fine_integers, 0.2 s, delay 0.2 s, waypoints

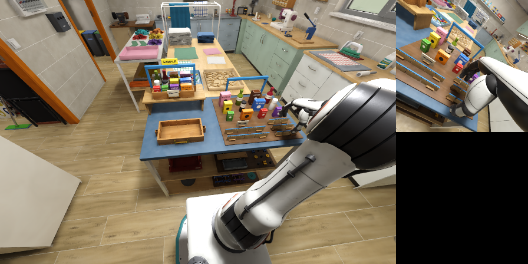R 475 -413 161, 9 1 -100, 100 0 9, 94, tips 22 9 177, 34 124 178, 9 124 178, -14 57 94, -31 56 85. Base. Camera 17 146 687, 64 -7 -76, -11 -99 0
47539,-41255,16066,21777,21872,1050,9406,2160,851,17677,3364,12396,17816,862,12378,17793,-1425,5678,9372,-3067,5553,8516,0,0,0

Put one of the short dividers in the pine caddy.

51606,-43796,15078,21481,21472,1619,7766,2161,1795,17629,3315,12025,17818,862,11955,17743,-1427,5730,9226,-2968,5553,8317,33,29,-7
